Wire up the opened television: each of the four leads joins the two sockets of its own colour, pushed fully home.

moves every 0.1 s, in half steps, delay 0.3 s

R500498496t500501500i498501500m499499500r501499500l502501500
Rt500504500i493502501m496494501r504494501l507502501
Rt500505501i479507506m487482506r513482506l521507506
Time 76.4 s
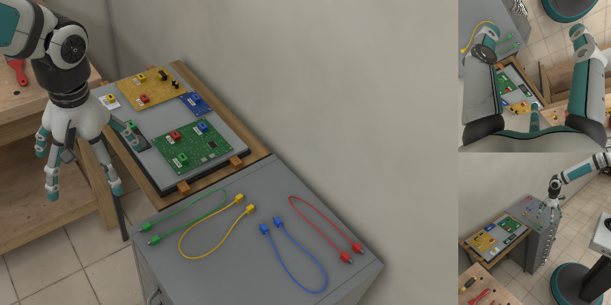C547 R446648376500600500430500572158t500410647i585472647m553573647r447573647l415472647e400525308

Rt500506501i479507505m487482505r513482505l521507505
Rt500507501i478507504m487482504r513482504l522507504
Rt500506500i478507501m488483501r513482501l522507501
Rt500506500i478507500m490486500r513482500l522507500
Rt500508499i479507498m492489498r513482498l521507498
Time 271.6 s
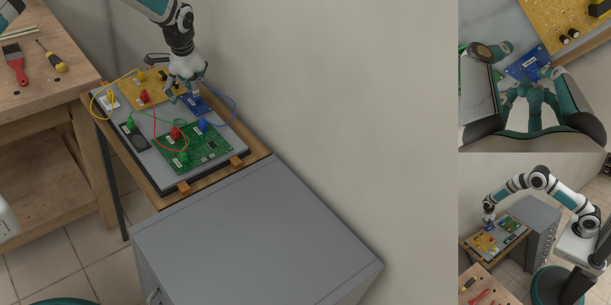C547 R488693485516598515579479558055t500434647i516499647m491485607r514482584l485496647e433568408

hold
R501498498497496498500
R501498498494492494500
R500498500494492494500
R502500501493492496500
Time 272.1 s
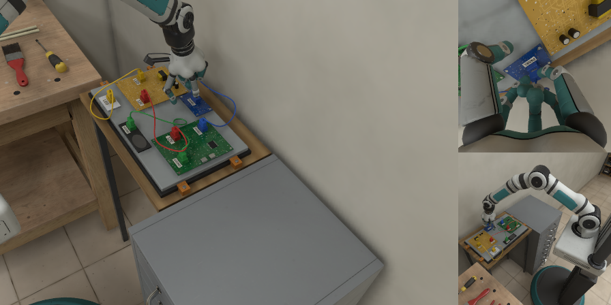C547 R488693485516598515579479558055t500434647i516500647m491485607r514482584l485496647e433569408

R503502499
R504502500
R504502498
R502504497
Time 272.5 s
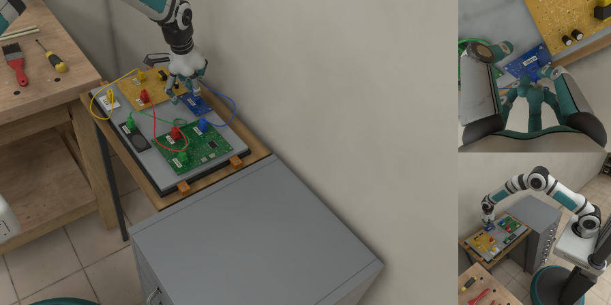C547 R488693485518598511574479564055t500434647i516500647m491485607r514482584l485496647e432570410

R499506497
R499506497
hold
hold
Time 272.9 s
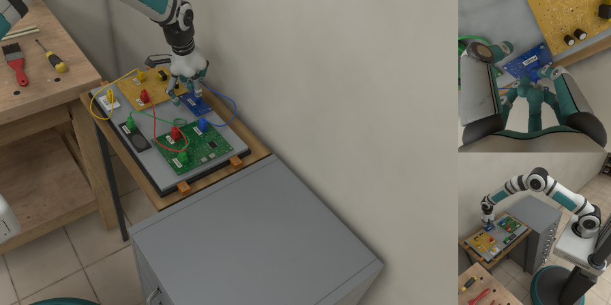C547 R489694485518598511574479564055t500434647i516500647m491485607r514482584l485496647e433571410

hold
hold
hold
hold
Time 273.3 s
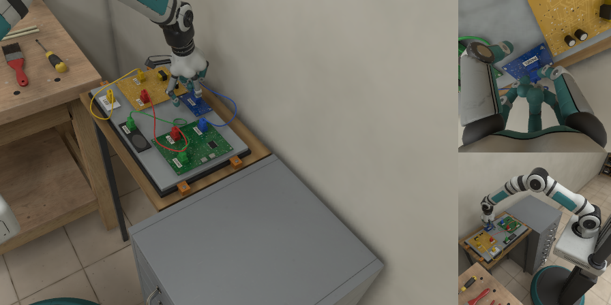C547 R489695485518598511574479564055t500434647i516500647m491485607r514481584l485496647e433572410

R499504497492496509500
R498504499485494519500
R500506500479492525500
R501506498478492527500
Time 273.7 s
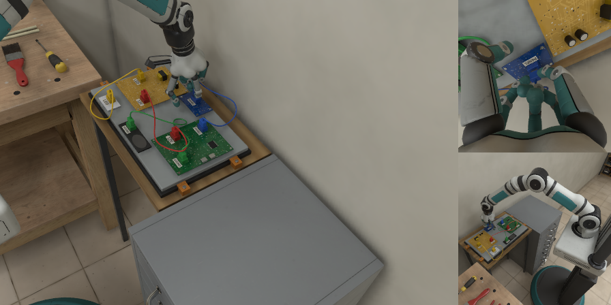C547 R489695485516598508574482565055t500434647i516500647m491485607r514481584l485496647e433573411

R499504497487496518500
R499504495496498507500
R499502495
hold
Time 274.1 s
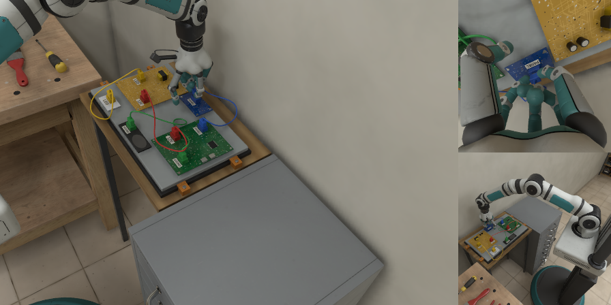C547 R488695485500600496572503569055t500434647i515500647m491485607r514481584l485495647e437585413

hold
hold
Rm499502507
Rm501505511
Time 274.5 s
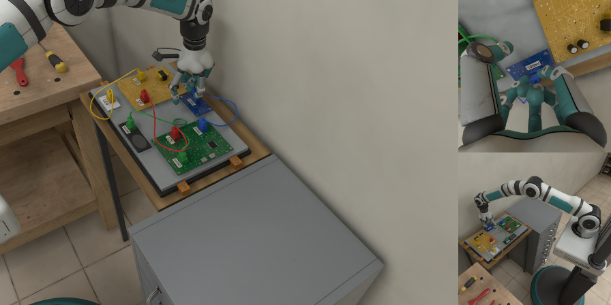C547 R488696485499600495572504570055t500434647i515500647m491485607r514481584l485495647e437586413

Rm501505511
Rm502504510
Rm502503508
Rm503503508
Rm503504508
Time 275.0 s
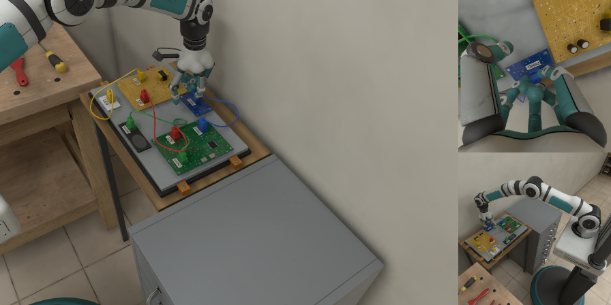C547 R488695485499600496572503570053t500434647i515501647m491488617r513482590l485496647e437585413

hold
hold
R499506495
R499510495
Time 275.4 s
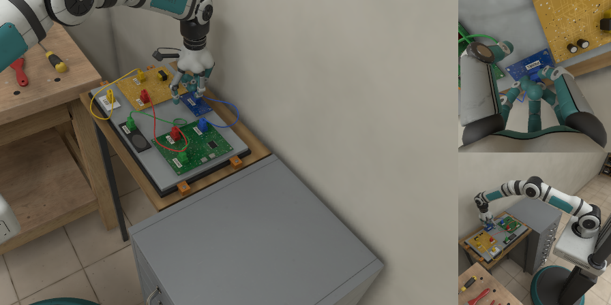C547 R488695485499600496572503570051t500434647i516502647m492489624r513483593l485496647e437585413

R499514495
R499516495
R499518495
R499520495
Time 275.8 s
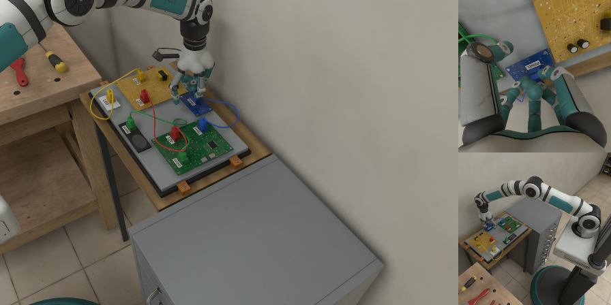C547 R488696485500600496572503570051t500434647i516502647m493490624r513483593l486496647e437586413

R499520495
R499522495m503505508
R499524493
R499526493
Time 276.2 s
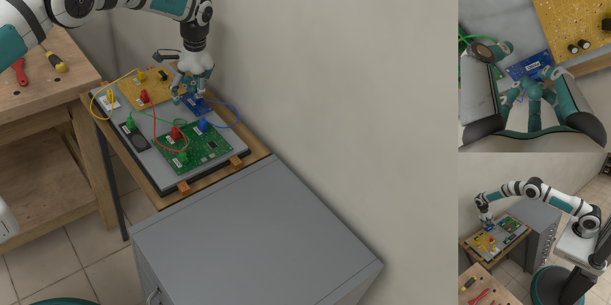C547 R488696485500600496572503570051t500434647i516501647m493489624r513483593l486496647e437587413

Rm503506508
Rm503509510
Rm504513512
hold
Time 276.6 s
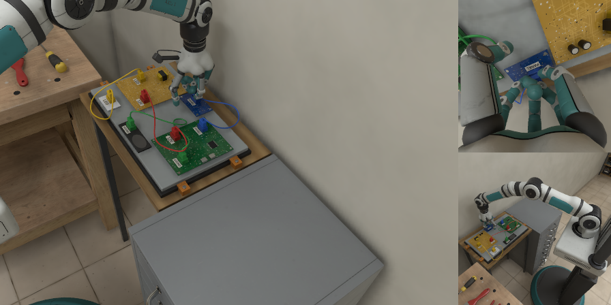C547 R488697485500600496572503570051t500434647i516501647m494489626r513483593l486496646e437587414

Rm505511511
Rm507514513
Rm510514513
R497518494m511513513
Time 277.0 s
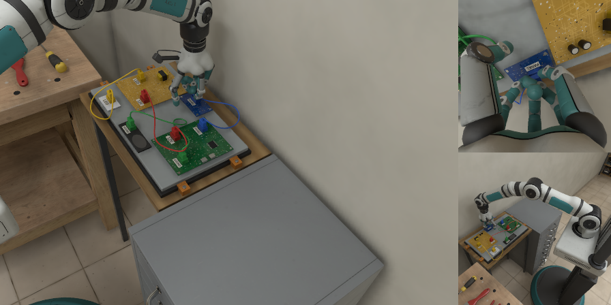C547 R489698485500600496572503570050t500434647i516502646m492491628r513483593l485496647e438588414

Rm513511513
R495518493m515510513
R495518493500500500500
R495512493
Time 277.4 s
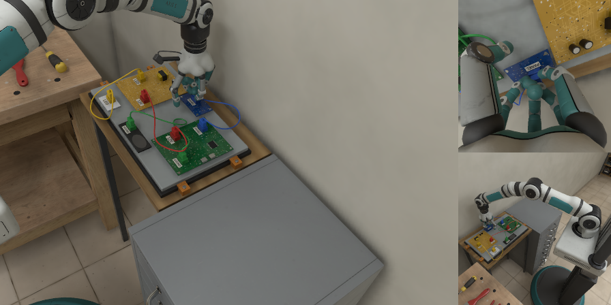C547 R489698485500600496572503570050t500434647i515502646m492491628r513483593l485497647e438588414

R493504492
R494498494
R494494494
R496494495m503506507
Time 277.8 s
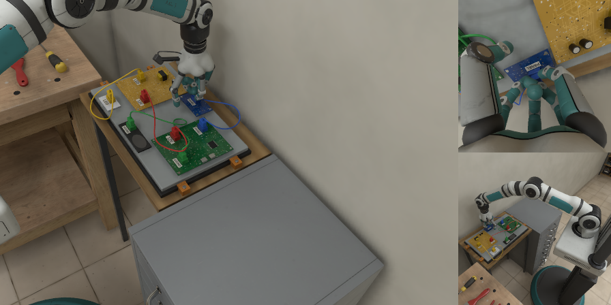C547 R489697485500600497572502570049t500434647i516502647m494492630r513483593l486497647e437586413

Rm501508507
Rm496509505l513502493
Rm495504501l510503494
Rm497501499
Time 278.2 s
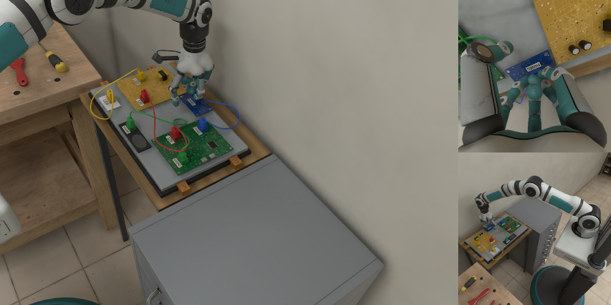C547 R488697485500600496572503570045t500434647i512499646m500496637r513483593l489495646e437585413

Rm497500499
Rm497500499
Rm497501499
R499498497i509496501m494496492l491498501
Ri509496501m490491487l491498500
Ri510496502m490491486l491498501
Ri507497501m494492487l494499500
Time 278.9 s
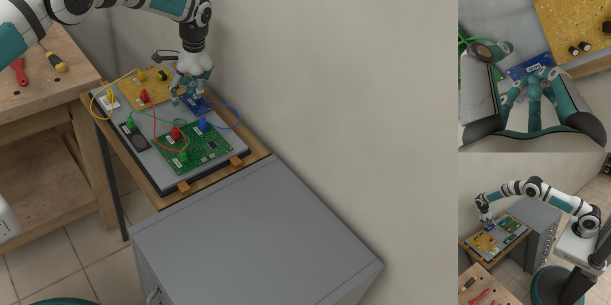C547 R488697485499600496572503570046t500434647i510498645m499494635r513483593l488495646e437585413

Rm497496490
Rm497497491l499500500
Rm497497491
Rm497497491
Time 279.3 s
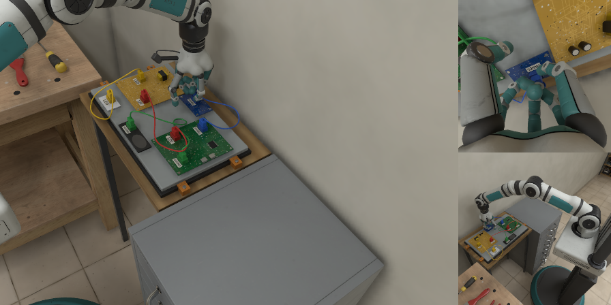C547 R488697485500600496572503570054t500434647i520493646m490485620r513482591l479493646e437585413

Rm497497491
Rm497497490
Rm497497490
Rm497497490
Rm497497490
R499492497m497498490
R500474496m497498490
R500456496m497498489
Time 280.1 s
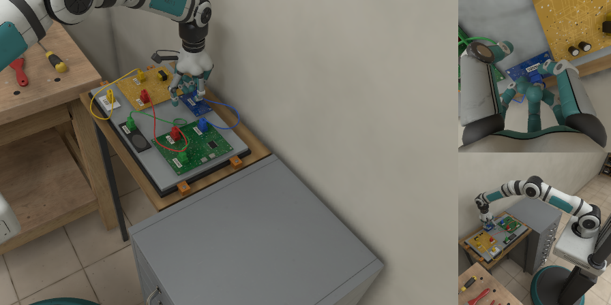C547 R488697485500600496572503570055t500434647i521493646m490484613r513482588l479493646e437585413

R499438497
R499424497m497497489
R499404497m497497489
R500386496m497497489
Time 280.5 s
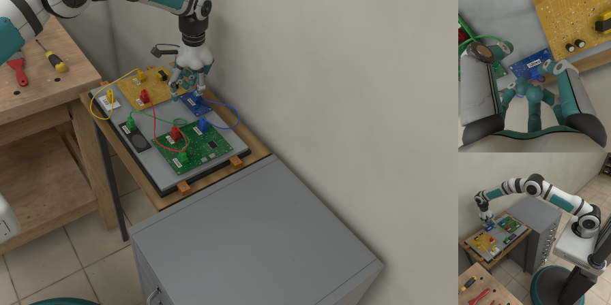C547 R488689485500600496572503570055t500434647i521493646m490485611r513482587l479493646e436579412

R493378492502500501500m497498489
R480382479m497498489
R460396461m497498489
R439416442500500500500m496498488
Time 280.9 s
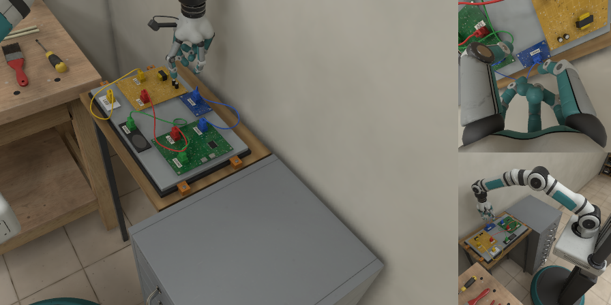C547 R487665484500600497572502570055t500434647i521493646m491485610r514482586l479493646e433567407

R422442428503500499500
R412462420
R409476418
R409480418m497497488
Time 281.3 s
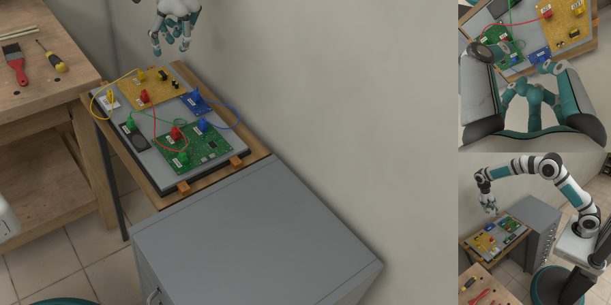C547 R475647473500600499572501570055t500434647i521493646m490485609r514482586l479493646e423546395

R408482415501500503500
R409482418502500501500
R414482421
R424484431
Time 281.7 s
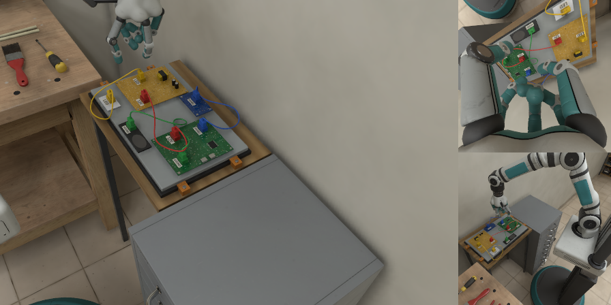C547 R455643456500600500572500570055t500434647i521493646m491485608r514481585l479493646e409531378

R445488448
R466492467
R484496484
hold
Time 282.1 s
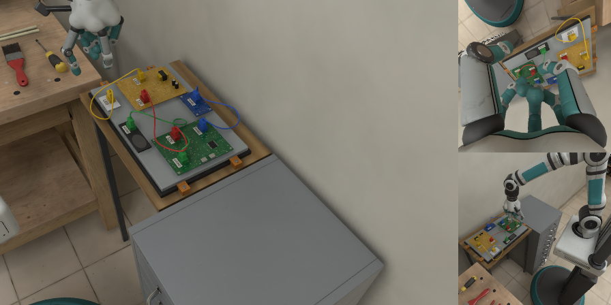C547 R438640441501600500572499570055t500434647i521493646m491485608r514481585l479493646e399523364

hold
hold
hold
Rt500509500i506498501m499501496r496504516l494498501
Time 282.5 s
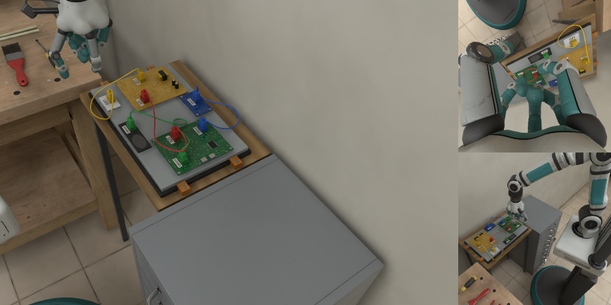C547 R436639440500600500572500570055t500434647i521493646m491485608r514481585l479493646e398523362

Rt500517500i525492501m519528529r477531551l476492500
Rt500512500i523493501m537552536r459555559
Rt500502500i525492500m539551529r458555550l475492500
Rt500493500i518494499m528537511r467543521l481494500
Rt500490500i516495499m518524503r482524506l484495500
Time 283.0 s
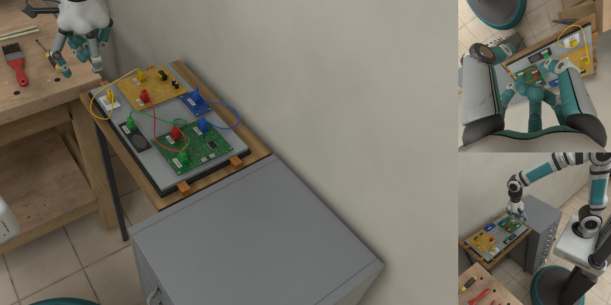C547 R436639440500600500572500570031t500446647i533489647m498500628r510489608l467489647e398523362

Rt500489499i513496499m512516500r486520502l487496499
Rt500489500i512496500m509513500r488517501l488496500
Rt500488500i512496500m508511500r490514500l488496500
Rt500490500i512496500m507510500r492511500l488496500
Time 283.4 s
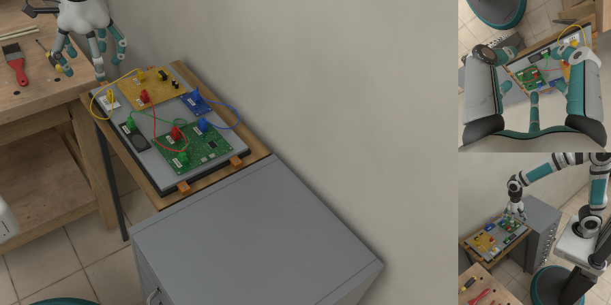C547 R436639440500600500572500570097t500440647i556482647m534546647r469542646l444482647e398523362

Rt500490500i511496500m507510500r493510500l489496500
Rt500488500i511496500m507509500r493510500l489496500
Ri511497500m507509500r493509500l489496500
Rt500491501i510497500m505507500r494509500l491497500
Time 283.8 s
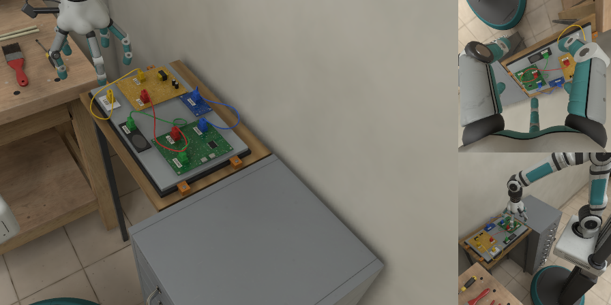C547 R436639440500600500572500570132t500426647i571477647m544560647r457559647l429477647e398523362

Rm503505500l494498500
Rt500497500
Rt500497499m501501500l499500500
Rt500498499
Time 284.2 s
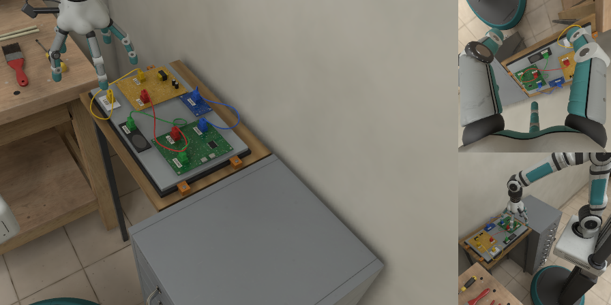C547 R436639440500600500572500570158t500413647i585473647m552571647r448572647l416473647e398523362

hold
hold
hold
hold
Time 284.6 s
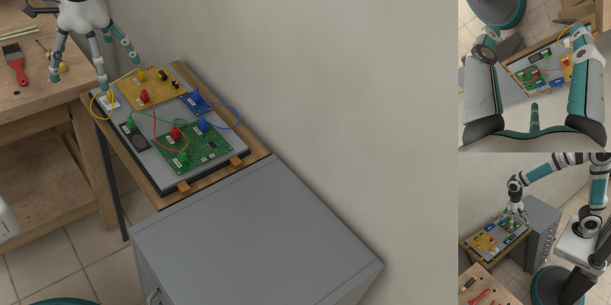C547 R436639440500600500572500570158t500410647i586472647m553573647r447573647l414472647e398523362

hold
hold
hold
hold
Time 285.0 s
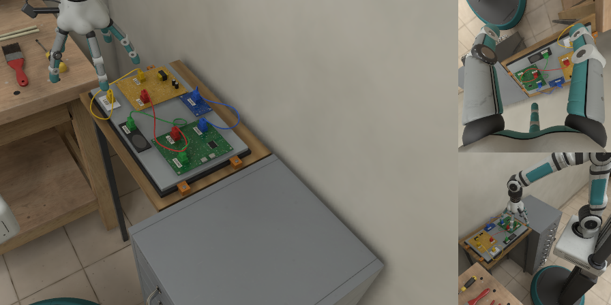C547 R436639440500600500572500570158t500410647i586472647m553573647r447573647l414472647e398523362

hold
hold
hold
hold
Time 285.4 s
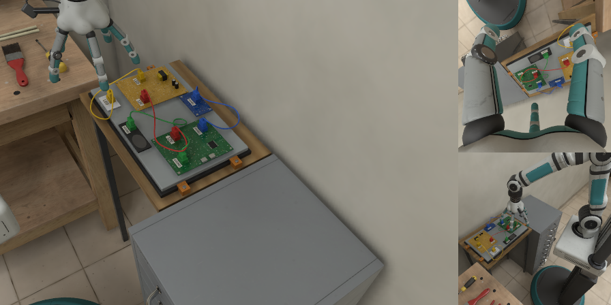C547 R436639440500600500572500570158t500410647i586472647m553573647r447573647l414472647e398523362

done
